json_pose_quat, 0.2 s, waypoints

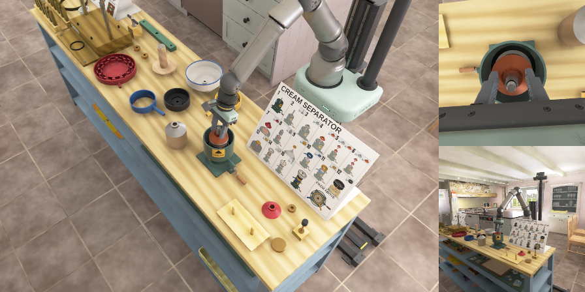R 614 -30 984, 26 1 -97, 0 -100 -1, 41. Base. Camera 1159 660 2049, -38 -47 -80, -78 62 0
{"arm": {"position": [0.614, -0.030, 0.984], "rotation": [0.003, -0.991, 0.001, -0.130], "gripper": 0.041}, "base": [0.000, 0.000, 0.000]}

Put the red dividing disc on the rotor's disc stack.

{"arm": {"position": [0.614, -0.019, 1.036], "rotation": [-0.002, -0.992, 0.004, -0.127]}}
